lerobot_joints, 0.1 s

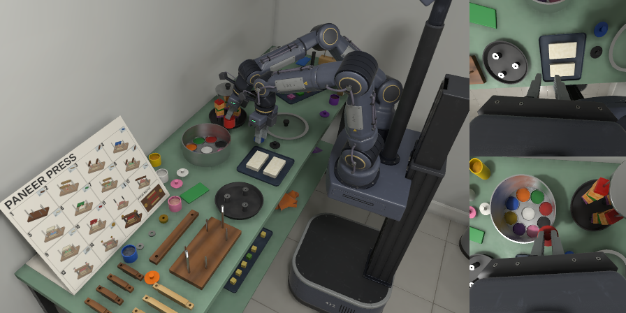R joints -31 61 14 59 -46 62 52, 587 130 157, 36 3 -93, 8 -100 0, 13. L joints -7 11 -4 109 -22 61 2, 405 242 186, 4 -1 -100, -21 -98 0, 26. Torso joints 525. Base. Camera 15 1279 1067, 32 -68 -66, -90 -44 1
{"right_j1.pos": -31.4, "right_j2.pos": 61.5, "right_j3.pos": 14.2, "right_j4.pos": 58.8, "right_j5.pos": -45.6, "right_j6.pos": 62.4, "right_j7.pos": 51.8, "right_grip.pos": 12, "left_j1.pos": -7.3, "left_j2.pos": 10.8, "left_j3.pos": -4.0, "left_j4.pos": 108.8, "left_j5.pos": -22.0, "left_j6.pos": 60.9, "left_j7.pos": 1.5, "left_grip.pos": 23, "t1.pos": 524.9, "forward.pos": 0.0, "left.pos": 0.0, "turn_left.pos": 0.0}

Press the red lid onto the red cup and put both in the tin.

{"right_j1.pos": -29.7, "right_j2.pos": 70.7, "right_j3.pos": 16.6, "right_j4.pos": 42.1, "right_j5.pos": -46.0, "right_j6.pos": 66.9, "right_j7.pos": 43.5, "right_grip.pos": 0, "left_j1.pos": -7.2, "left_j2.pos": 10.9, "left_j3.pos": -4.0, "left_j4.pos": 108.8, "left_j5.pos": -22.0, "left_j6.pos": 60.8, "left_j7.pos": 1.5, "left_grip.pos": 23, "t1.pos": 525.2, "forward.pos": 0.0, "left.pos": 0.0, "turn_left.pos": 0.0}
